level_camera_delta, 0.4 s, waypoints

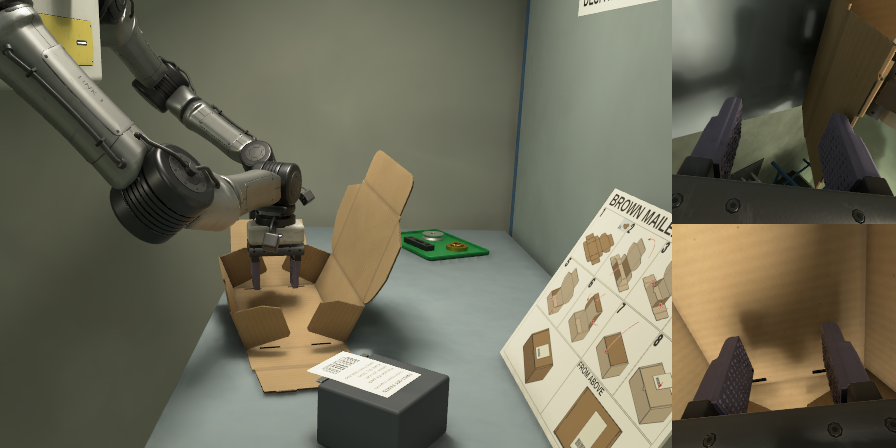R -99 373 1193, 0 100 1, -98 0 -19, 56. L -137 332 1389, 14 70 -70, 13 -71 -69, 62. Base. Camera 1253, 0 22 98, 100 -2 0

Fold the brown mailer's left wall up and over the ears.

R500500501500500500500 L504519480516500504500
